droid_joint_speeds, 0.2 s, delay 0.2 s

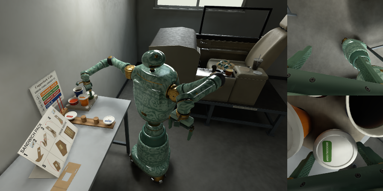R joints 92 101 -101 94 -116 89 -22, 298 -618 87, -1 0 -100, -20 -98 0, 100. L joints 13 132 -3 105 164 -103 41, 353 448 372, 0 0 -100, 0 -100 0, 110. Torso joints 346. Base. Camera 955 739 1072, -60 -55 -58, -68 73 1

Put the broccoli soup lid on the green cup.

[0.00, 0.01, 0.00, 0.01, 0.00, 0.00, 0.00, 0.12, 0.00, 0.00, 0.00, 0.00, 0.00, 0.00, 0.00, 0.00, 0.000, 0.000, 0.000, 0.00]
